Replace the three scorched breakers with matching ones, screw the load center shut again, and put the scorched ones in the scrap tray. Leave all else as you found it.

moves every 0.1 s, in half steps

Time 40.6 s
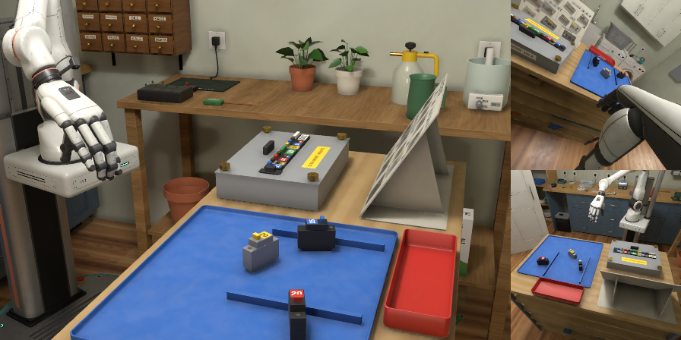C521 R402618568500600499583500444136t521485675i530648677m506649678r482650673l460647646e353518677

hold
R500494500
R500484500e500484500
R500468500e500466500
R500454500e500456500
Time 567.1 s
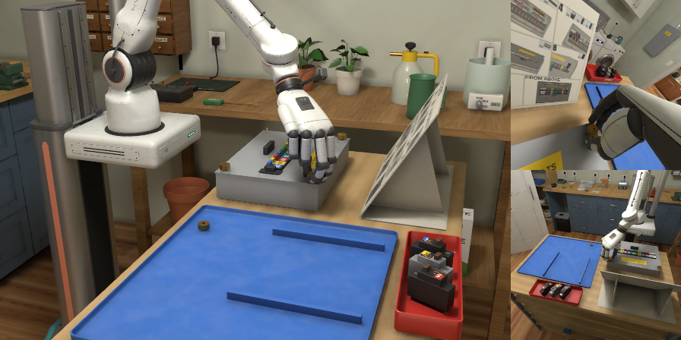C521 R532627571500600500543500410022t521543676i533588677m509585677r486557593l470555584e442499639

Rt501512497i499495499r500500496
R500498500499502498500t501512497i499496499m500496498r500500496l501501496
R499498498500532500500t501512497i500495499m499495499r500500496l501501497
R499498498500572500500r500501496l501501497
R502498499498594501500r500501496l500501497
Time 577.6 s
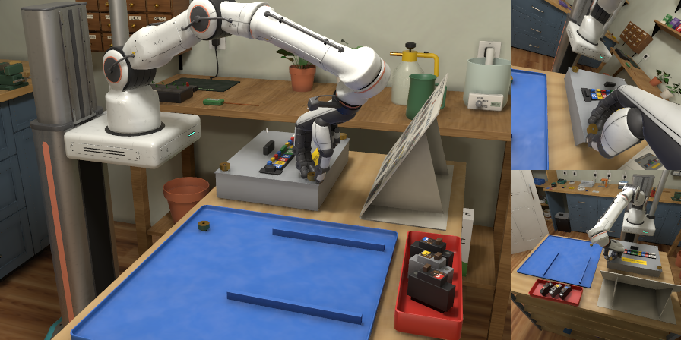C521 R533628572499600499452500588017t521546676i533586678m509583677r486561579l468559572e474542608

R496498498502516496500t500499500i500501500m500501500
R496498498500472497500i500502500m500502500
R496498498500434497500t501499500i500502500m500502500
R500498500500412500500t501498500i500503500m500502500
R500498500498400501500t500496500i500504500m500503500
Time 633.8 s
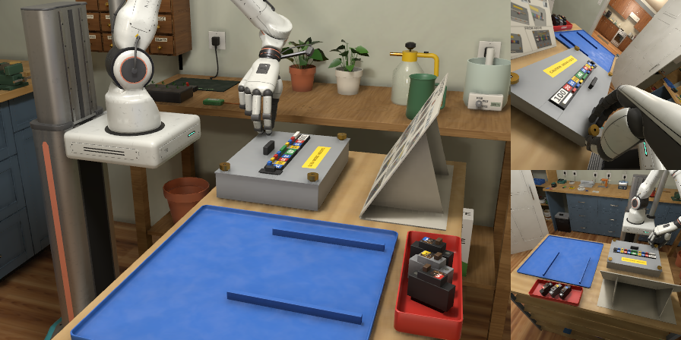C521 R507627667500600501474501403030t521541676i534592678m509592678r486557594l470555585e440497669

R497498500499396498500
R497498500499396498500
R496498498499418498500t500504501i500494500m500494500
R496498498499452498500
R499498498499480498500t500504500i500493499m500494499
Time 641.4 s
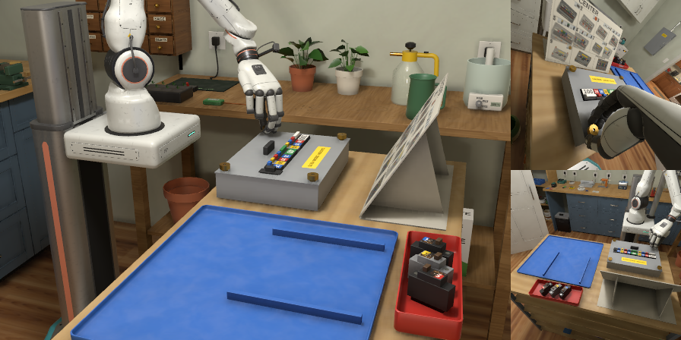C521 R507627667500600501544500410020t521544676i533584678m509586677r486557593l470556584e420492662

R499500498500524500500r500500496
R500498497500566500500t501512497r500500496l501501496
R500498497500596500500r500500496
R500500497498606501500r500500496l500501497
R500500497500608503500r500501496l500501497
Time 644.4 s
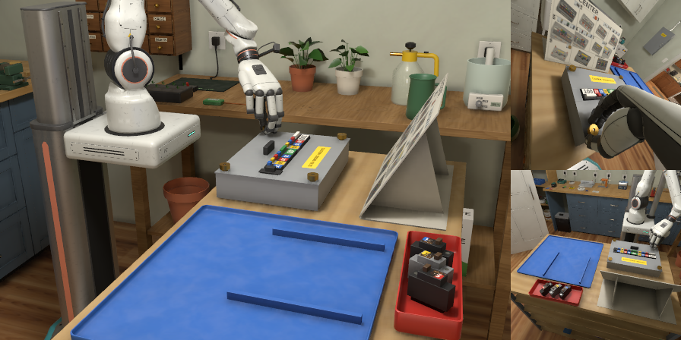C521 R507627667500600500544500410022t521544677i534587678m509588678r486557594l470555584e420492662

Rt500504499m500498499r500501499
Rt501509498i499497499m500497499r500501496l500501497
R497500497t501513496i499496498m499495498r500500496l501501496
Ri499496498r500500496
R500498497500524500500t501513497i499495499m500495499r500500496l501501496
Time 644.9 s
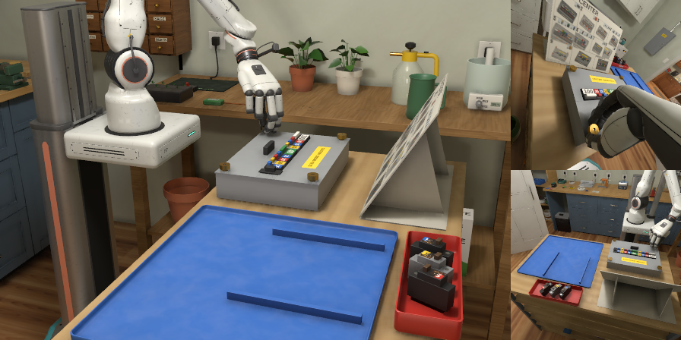C521 R507627668501600500544500410018t521546676i533585677m509585677r486557590l470556581e420492662

R500498494500566500500r500500496
R500498497500598500500t501513497m500497499r500501496l500501497
R500498497500606503500r500501496l500501497
R500500497500608503500r499501496l500501497
R500500497501606502500r499501496l500501497
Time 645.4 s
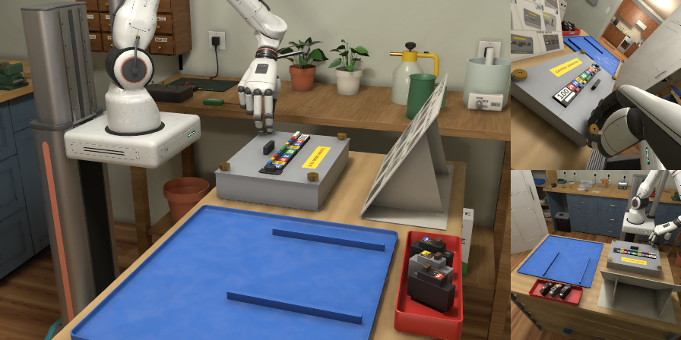C521 R507627667501600500464500407017t520546677i533584678m508584677r486558583l470558576e440497669

R499498498501608502500
R499498498501606502500r500502498l500501497
R499498498503606500500
R499498498503606500500
R497498500503608500500m500495498r499502499
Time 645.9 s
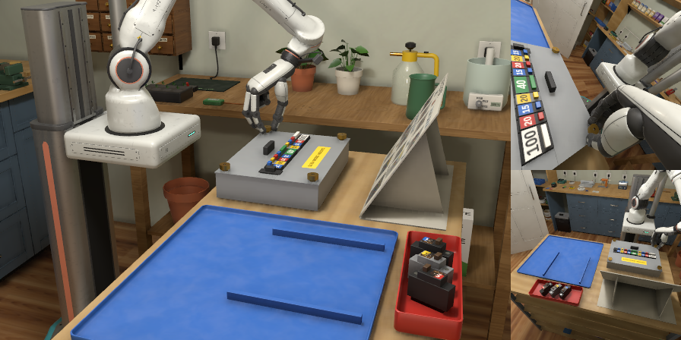C521 R507627667501600499402500481017t520547677i533585678m508585677r486560580l469559572e455504665

R497498500503606500500
R497498500503582500500t501506498i500497499m500498499r500500499
R497498500502542499500t499500500i500499500m500501500r501499501
R497498500503488497500t500499500i500501500
R497498500503436497500t500499500i499502500m500502500
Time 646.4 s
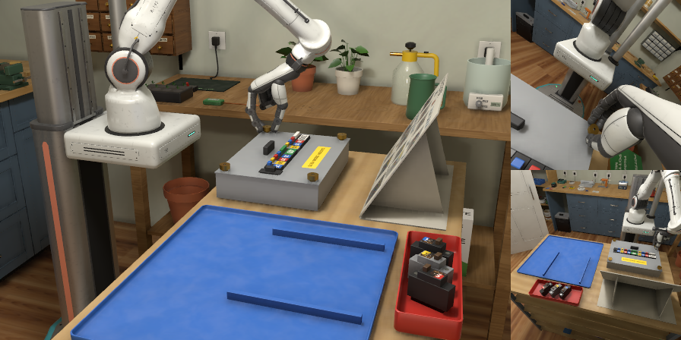C521 R507627667500600499407500537019t520545677i534585678m509585677r486560580l469559572e456504659

R500498500502404499500t500498500i500503500m500502500
R500498500498394501500t500497500i500503500m500503500
R499500498498394501500t500496500i500505500m500505500r500498504l501497503
R497500500497396500500r499498506l501497508
R497498500497396500500l500498506
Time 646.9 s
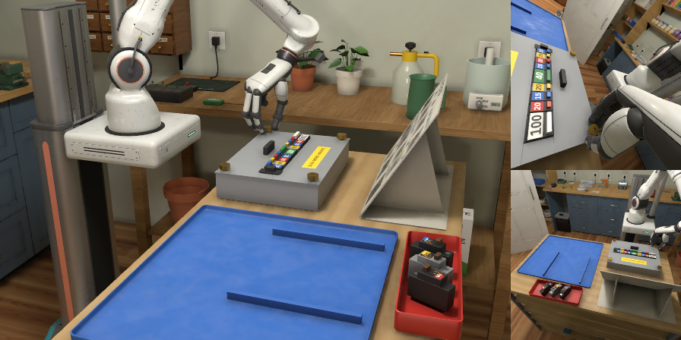C521 R507628667500600501413501451027t521542677i533590678m509590677r487559583l469557574e451502668

R499498498497394500500t501500500r500497505l500499503
R499498498499396498500r500498505l500500504
R499498498499396498500l500501504
R499498498499398498500r500500503l500501504
R499498498499396498500r500501502l501500502
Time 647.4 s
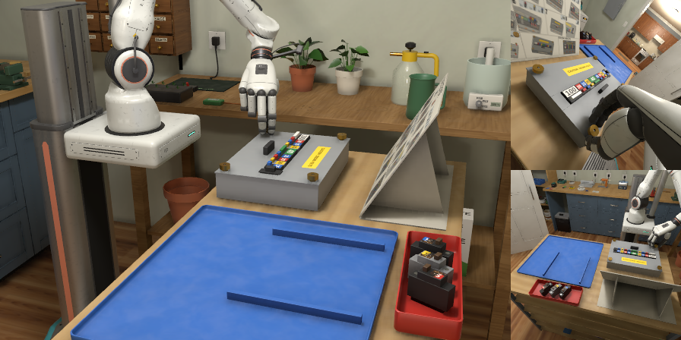C521 R507627667500600501503501400030t521541677i533592678m509592677r486556591l469557582e431494667

R497498500499416498500t500506500i500495500m500496501r500501503l501499502
R496498501499452498500t500501500m500491501
R497500500499480498500i500495500m500496500
R499500498i500495500m500495500
Rt500506499i500498499m500500499r500500499
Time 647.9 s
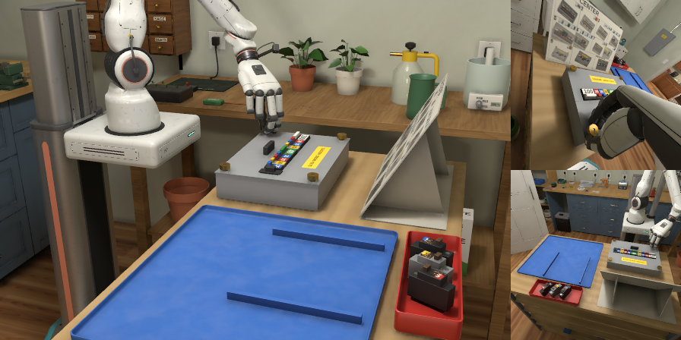C521 R507627667500600500544500410023t522542677i533586678m509586678r486557594l470556584e420492662

Rt500510498i500498499m500498499r500501496l501500497
Rt500509498r500500496
R500498497500524500500t500508498i500498499r500500496l501501496
R500498497500568500500t501508498i499497499m500498499r500500496l500501496
R500498497500596500500t501509498r500500496
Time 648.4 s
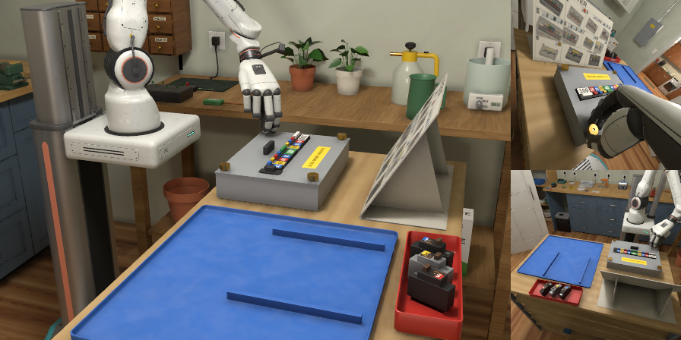C521 R507627667501600500522500403019t521545677i534585677m509584677r486557589l470557580e426493665

R500500497500606500500t502511497i499497499m500497499r500501496l500501497
R500498497501608502500i500496499r500501496l500501497
R500498497501608502500t503512497i500495499m500497499l500501497
R500498497501608502500t503513497i499495499m500496499r499501497l500501497
R500498497501608502500r499501497l500501497
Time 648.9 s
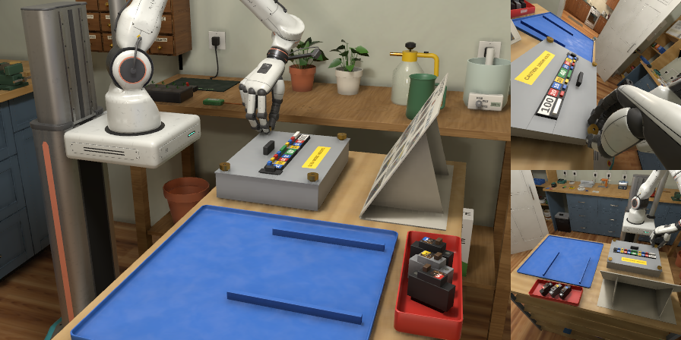C521 R507627667501600499430500429018t520546676i534585678m509584677r486558583l469558575e448500669

R500498497503606500500
R499498498502606499500i499494498m500496498r500502498
R499498498502606499500
R499498498503606500500
R499498498503584500500t501506498i499497499m500498499
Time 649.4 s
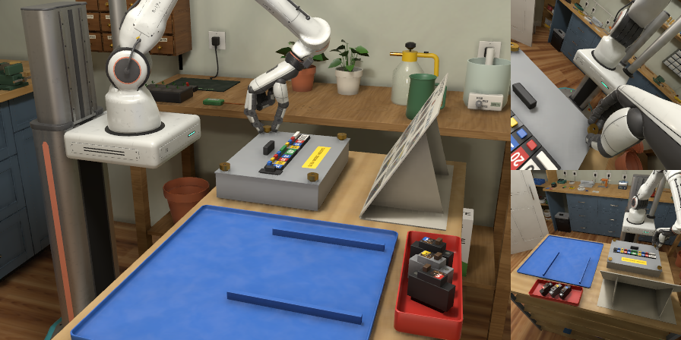C521 R507628667500600499401501510017t521546676i534585678m509584677r486560580l469559573e456504660

R499498498504542499500t499500500i499500500m500500501r500499500
R499498498503488497500t500499500i500501500m500501500
R499498498502436499500t500498500i500502500m500502500
R499500498500404500500t500498500i500502500m500502500
R499500498500394500500t500497500i500503500m500503500
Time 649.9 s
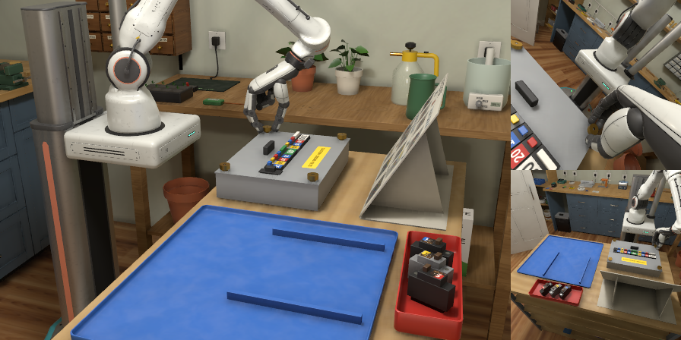C521 R507627667500600501400500508021t521544677i533587678m509586677r486559580l469559573e456504663

R499498498499394498500t500496500i500503500m500504500
R499498498497396500500t500496500
R497498500497398500500r500500501l500500501
R497498500497396500500t501500500i500501500m500501500r500499503l500499502
R497498497497396500500m500501500
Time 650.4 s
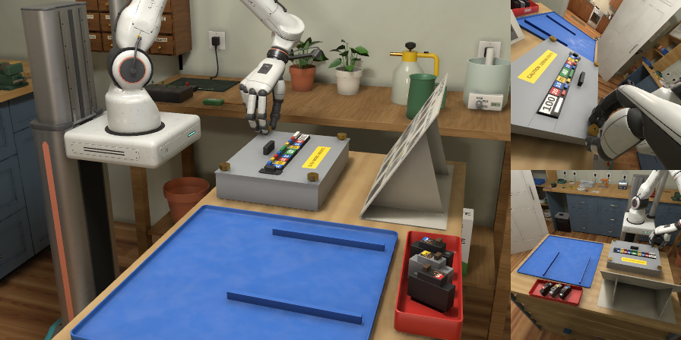C521 R507628667500600501447501415030t521540677i533591678m509591678r486559582l468559574e444499669

R499498498499398498500t500501500r500499503l500499502
R499498498499398498500r500499503l501500502
R499498498499396498500l501500502
R497498500499416498500t500505500i500496500m500496500r500499509l502498509
R496498501499452498500
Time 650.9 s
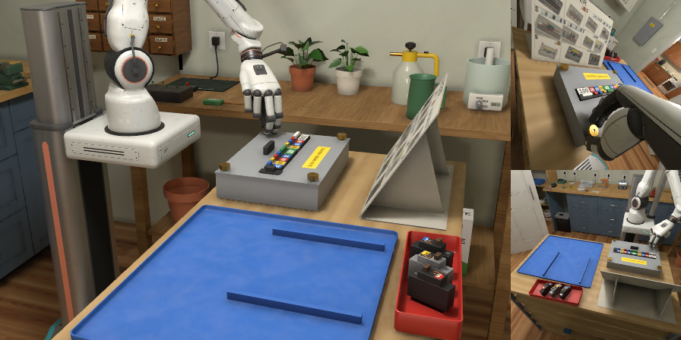C521 R507627667500600500536500407028t521541677i533591678m509591678r486557587l469557578e423492663

R497498500500482497500t500505500i500496500m500496500
Rt500499500i500496500m500496500
R500500497500500500500t500501499i500499500m500499500
Rt500505499l500500499
Rt501511498i500498499m500498499r500501496l500500496
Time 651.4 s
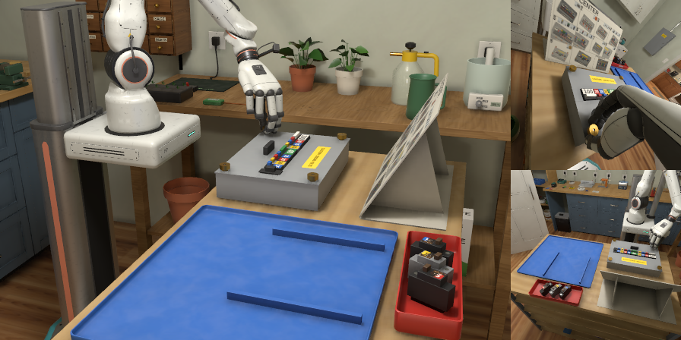C521 R507627667500600500544500410022t521543677i533586678m509586678r486557593l470556585e420492662

Rt501514496i499496498m500496498r500500496
R500498497500524500500r500500496l501501496
R499498496500566500500t501513497i499495499m500496499r500500496l501501496
R500498497500596500500r500500496
R500498497500606500500m500497499r500501496l500501497
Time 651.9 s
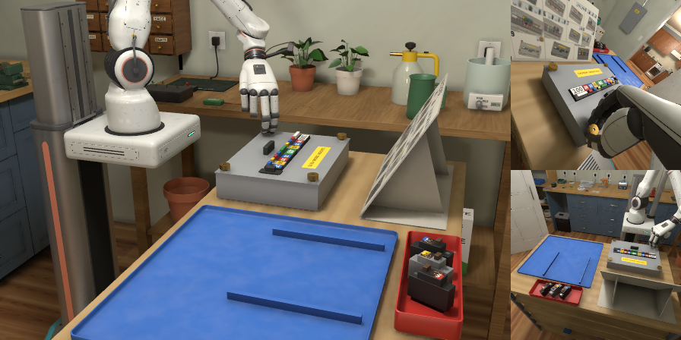C521 R507627667501600500503500400018t521546677i533585678m509584677r486557587l470557578e431494667

R500498497500608500500r500501496l500501497
R500498497501608502500r499501496l500501497
R500500497501608502500t503513496r499501496l500501497
R499498498501608502500
R499498498501606502500r500502498l500501498
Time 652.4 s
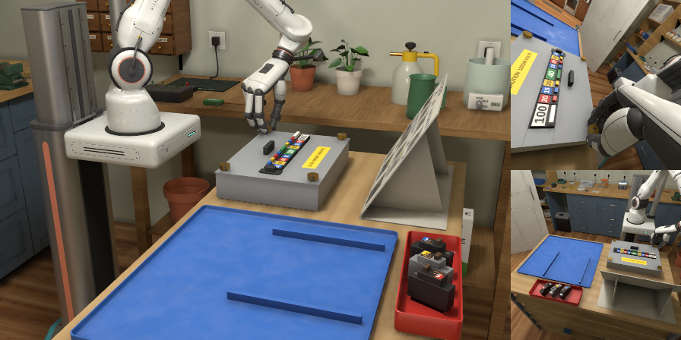C521 R507628667501600499423500436017t520546676i533585678m509585677r486558581l469558574e451502668

R499498498503606500500
R497498497503606500500
R497498497503606500500t502511497i499494498r499502499
R499498498502582499500t501506499i500497499m500498499r500501499
R497498500503542497500t501500500i500500501m500500501r500499500
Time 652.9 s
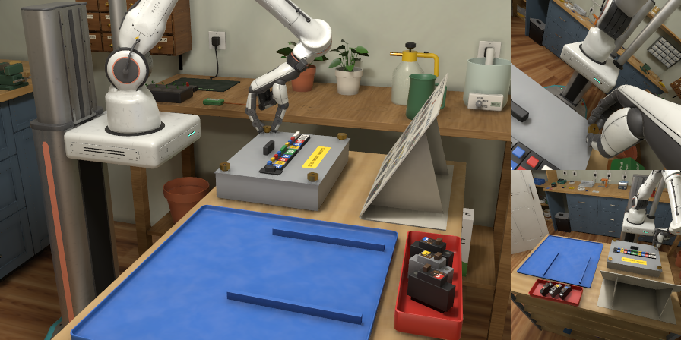C521 R507628667500600499406500533018t521547676i534586678m509585677r486560580l469559572e456504659

R497498500503488497500t500499500i500501500m500501500
R497498500503436500500t500499500i499502500m500502500
R499500498500406500500t500498499i500502499m500503499
R499500498500396500500t500497500i500503500m500503500
R497498500497394500500t500496500i500503500m500503500
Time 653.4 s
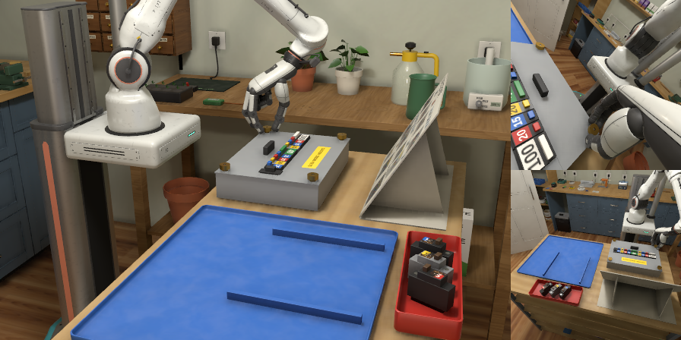C521 R507628667501600501402501478024t521543676i533588678m509588677r486559580l469559572e455503665

R497498500497396500500i500503500
R499498498497396500500t500499500
R499498498497396500500i500502500m500501500r500499503l501498503
R499498498499396498500i500501500r500500504l501498505
R499498498499396498500r500500504
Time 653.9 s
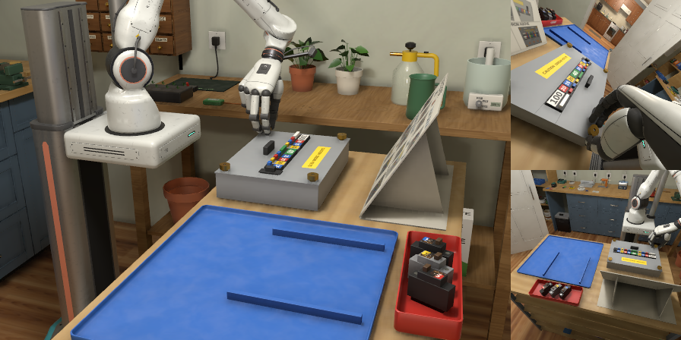C521 R507628667500600501455501410029t521541676i533592678m509591677r486558582l469558574e440497669

R497498500499396498500r500500502l500500502
R497498500499396498500
R497500500499418498500t500504500i500496500m500496500r500498509l501498508
R497500500499454498500t500499500
R499498498500482497500t500499500i500496500m500496500
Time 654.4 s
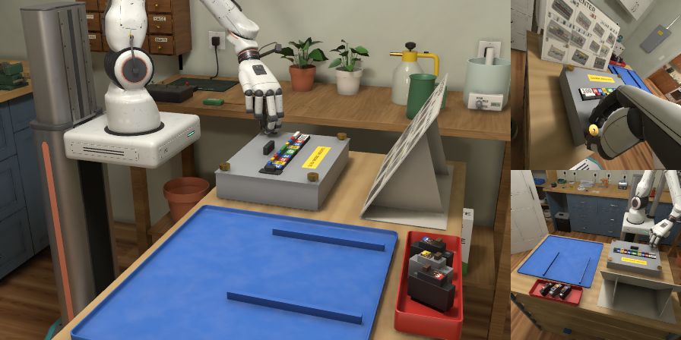C521 R507627667500600500540500408026t521542676i533590678m509589677r486557589l470556581e421492662

R499500498i500496500m500496500
R499500498500500500500i500496500m500496500
Rt500501500i500501500m500501500
Rt501506499i500499499m500499499r500501499l500500499
Rt501511498i500497499m500497499r500500496l500500496
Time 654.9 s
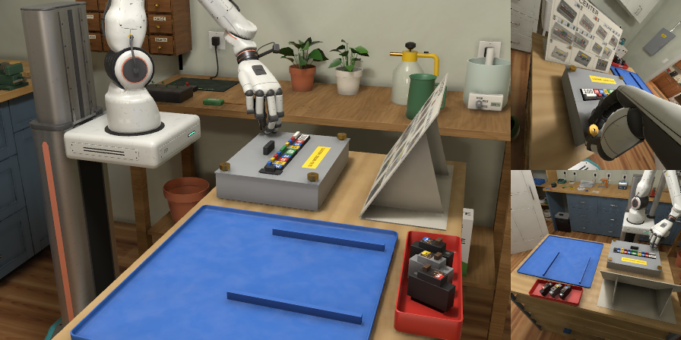C521 R507628667500600500543500410023t521542676i533586678m509586677r486557593l470555585e421492662

Rt501512498i499495499m499495499l501500496
R500498497500532500500t501508498m500497499r500500496l501501496
R500498497500576500500t501510498i499496499m500496499r500500496l501501496
R500500497500600500500t501512497i500495499m500496499r500500496
R500498497500606500500r499501496l501501497
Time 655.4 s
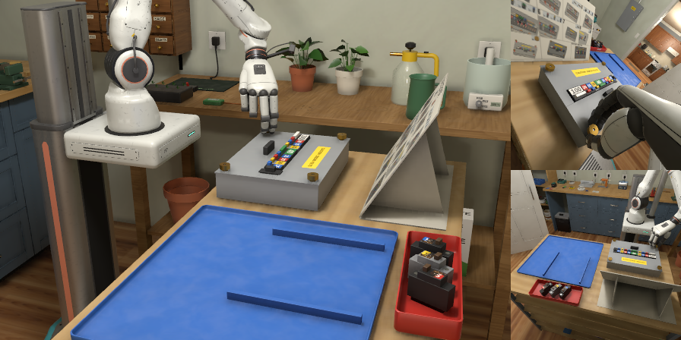C521 R507627667501600500499500400018t521545676i533584678m509583677r487557587l470556578e432494667

R500498497500608500500t502512497i499495499r499501496l500501497
R502500499501608502500r499501496l500501497
R502498499501606502500m500495498r500501496l500501497
R499498498503606500500
R499498498503606500500i499494498r500502498l500501498
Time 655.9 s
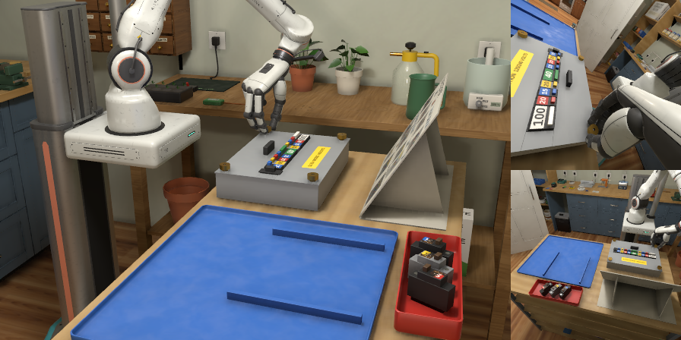C521 R507628667501600499415500447017t521545676i533584678m509583677r486558581l470558574e451502668

R502498499503608500500
R500498500503608500500
R499498498502604499500t502510497i499495498m500495498r499501499l500501499
R499498498502574499500t500504499i500497499m500498499r500501500
R499498498504532499500t499500500i499500500m500501500r500499500l500500501
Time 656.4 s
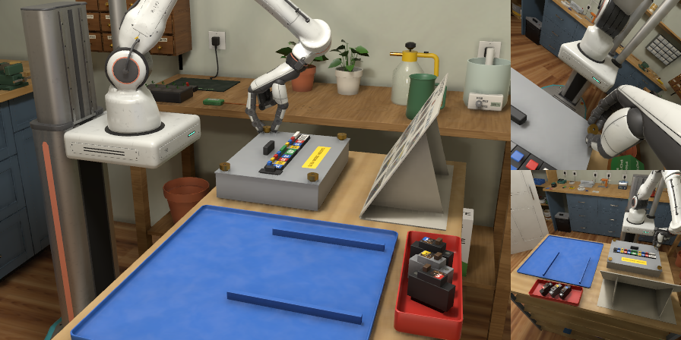C521 R507628667500600499406500535018t521545676i534585678m509584678r486560580l469559572e456504659

R499498498504478499500t500499500i500501500
R499498498502428499500t500498500i500502500m500502500r500499500l501499501
R499500498499400498500t500498500i500502500m500502500
R499500498499394498500t500496500i500504500m500504500
R499498498498396501500m500504500
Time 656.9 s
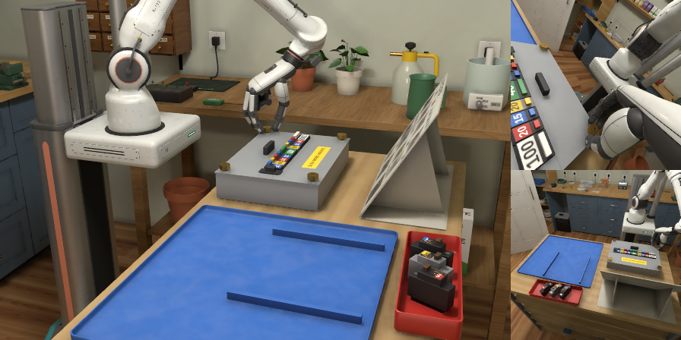C521 R507628667501600501403501475024t521542676i533588678m509587678r486559580l469558573e454503665

R499498498498394501500t500498500i500503500m500503500
R499500498497396500500t500501500i500503500m500502500r500500501l500500501
R499498498499396498500t500501500m500502500r500499503l500499502
R499498498499396498500
R499498498499396498500i500501500r500500502l501499502
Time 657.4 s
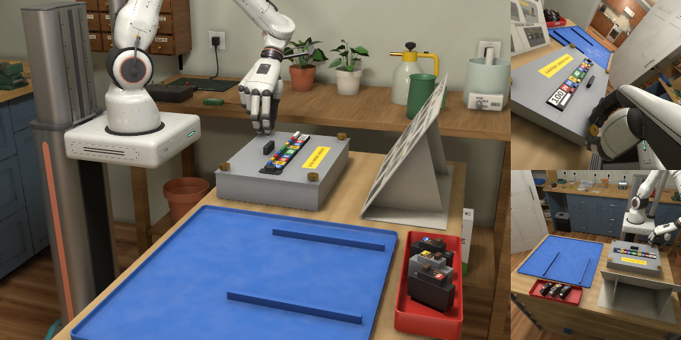C521 R507628667500600501468501405029t521541676i533592678m509591678r486558583l469558575e439497669

R497500500499396498500r500500501
R497500500499396498500t500501500m500499500r500499508l501498507
R497500500499422498500t500505500i500496500m500495500r500499510l501498509
R497500500500460497500t501500500i500491500
R500500500500486497500t500499500i500496500m500495500
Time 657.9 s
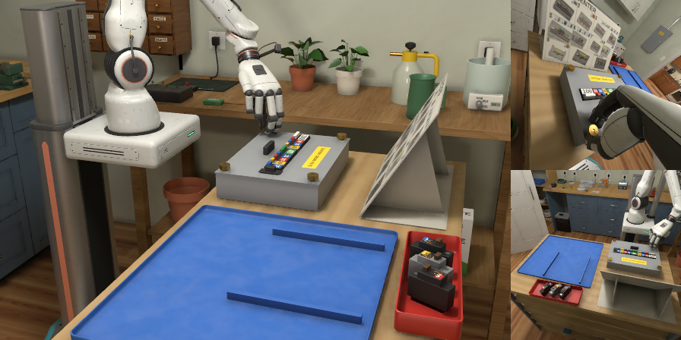C521 R507627667500600500542500409024t521543677i533588678m509588678r486557593l470555584e421492662

R499500498i500495500m500495500
Rt500504500i500500499m500499500
Rt501509498i500498499m500498498r500501497l500501497
Rt501514497i499496499m500497498r500500496l501500496
R499500498500502500500t501508498i500498500m500499499r500500496l501501496
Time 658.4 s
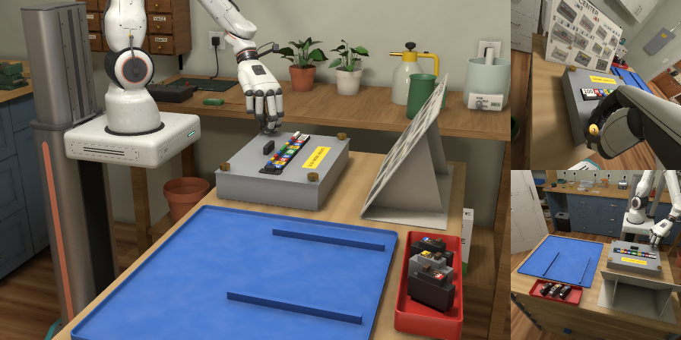C521 R507628667501600500543500410019t521545676i533585677m509584677r486558591l470556582e420492662

R500498497500532500500m500499500r500500496l501501496
R500498497500574500500i500498499m500498499r499500496
R500500497500600500500t501509498i499497499m500497499r499500496l500501497
R500500497501606502500t501510498i499496499r500501496l500501497
R500498497501606502500t502511497m499497499l500501497
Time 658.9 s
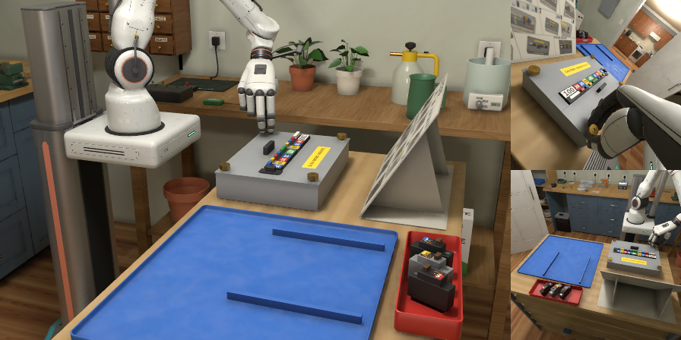C521 R507628667501600500479500402018t521545676i533584677m509584677r486557585l470557577e436496669

R500498497501608502500t502512497i499495499m499496499r500501497l500501497
R499498498501606502500r499501497l500501497
R499498498501608502500t502512497i499494498
R499498498501606502500m500495498r500502498l500501498
R499498498503606500500
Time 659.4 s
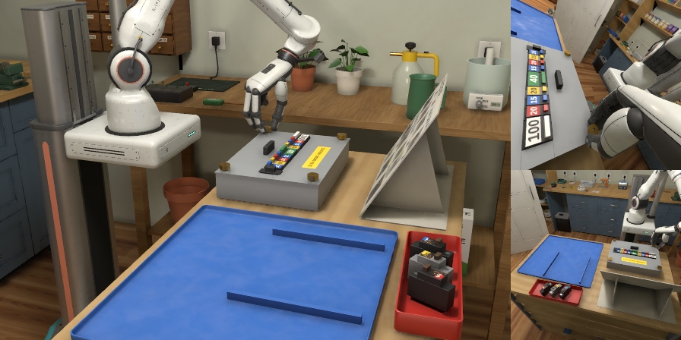C521 R507628667500600499406500466017t521546676i533584678m508584677r486559581l469559573e454503666

R499498498503606500500
R499498498503604500500t502510497m500496498r499501499
R500498500503576497500t501505499i500498499m500498499
R499498498503532497500t500499500i500501500m500501500r500499500
R499498498503476500500
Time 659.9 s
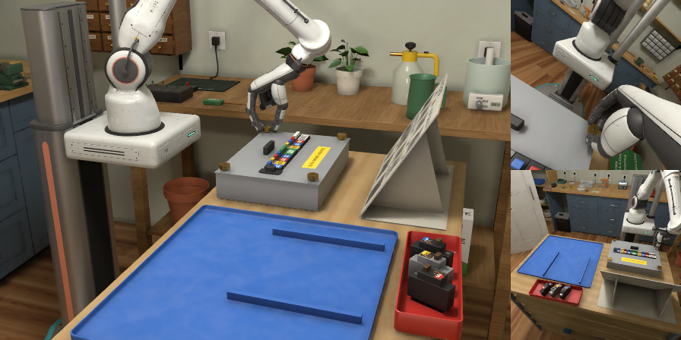C521 R507628667500600499407501538018t521545676i534585678m509585677r486560580l469559572e455504658

R499498498503426500500t500498500i500501500m500502500
R497500500502402499500t500498500i500502500m500502500
R499500498499394498500t500496500i500503500m500504500
R499498498497394500500t500496500
R499498498497396500500i500502500
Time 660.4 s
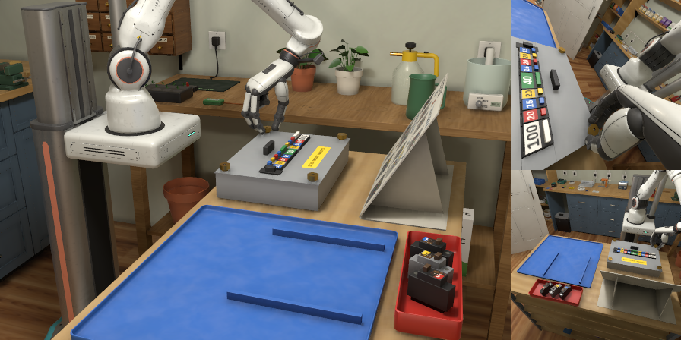C521 R507628667501600501411501455026t521541676i534589678m509589677r486559580l469559572e452502667

R497500500497396500500t500499500i500503500m500502500r500500502l500499502
R499498498497396500500t500501500r500499503
R499498498497396500500
R499498498499398498500r500499503l501500502
R499498498499396498500
